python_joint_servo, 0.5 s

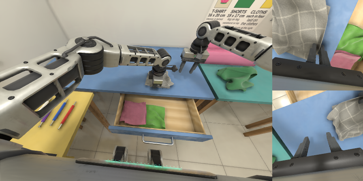R joints 85 35 -86 65 87 -90 -146, 560 -248 878, -1 1 -100, 7 100 0, 50. L joints 84 -7 -106 57 89 -71 -24, 500 -77 795, 10 -1 -99, -99 1 -10, 10. Torso joints 361. Base. Head 5 52. Camera 114 7 1227, 61 5 -79, 9 -100 0
right.servo_j([1.481, 0.611, -1.505, 1.137, 1.510, -1.562, -2.547])
right.gripper.move(0.050)
left.servo_j([1.475, -0.124, -1.856, 0.996, 1.546, -1.239, -0.426])
left.gripper.move(0.010)
torso.move(0.361)
base.move(0.000, 0.000, 0.000)
head.move(0.087, 0.908)

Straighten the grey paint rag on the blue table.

right.servo_j([1.481, 0.611, -1.505, 1.138, 1.511, -1.563, -2.547])
left.servo_j([1.476, -0.144, -1.837, 0.937, 1.556, -1.256, -0.470])
left.gripper.move(0.004)
